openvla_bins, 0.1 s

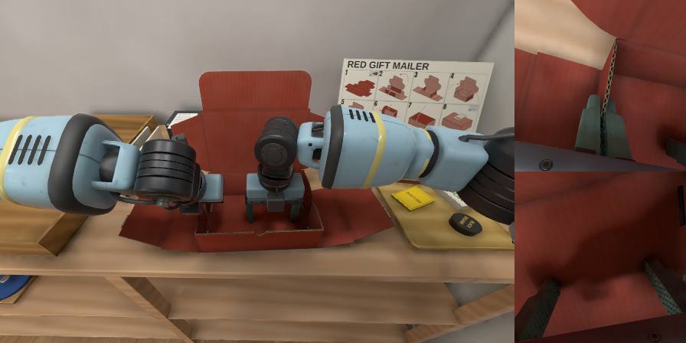R 35 108 472, 0 75 66, 100 -1 1, 89. L -120 62 466, 0 30 96, 100 -1 0, 3. Base. Head 1 41. Camera 1258, 0 -75 -66

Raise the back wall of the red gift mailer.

128 115 117 128 128 128 208 127 128 129 128 129 129 0 128 128 128 128 128
